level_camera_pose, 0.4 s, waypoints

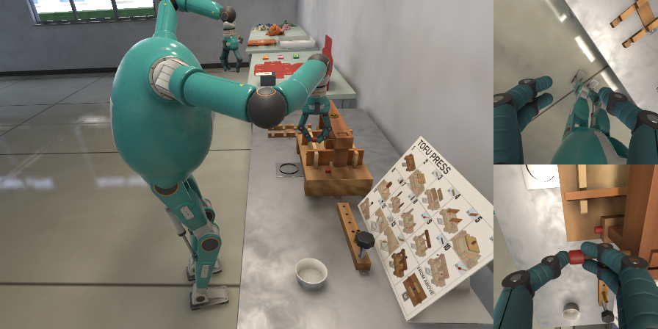R 205 454 932, 2 100 -1, 100 -2 -8, 13, tips 0 -15 145, 12 14 146, -12 15 146. L -87 348 1519, 0 100 1, 71 0 -70, 56, tips 0 37 146, 12 -36 147, -12 -36 146. Base. Camera 1418, -2 51 86, 100 5 0
R551613483502600499600498492013t500500500i500500500m500500500 L478587630500600501571500430056t500500500i500500500m500500500 B500500500

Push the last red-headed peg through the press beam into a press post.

R554613483502600499600498492000t500507497i500493497m500494498 Lt500501500
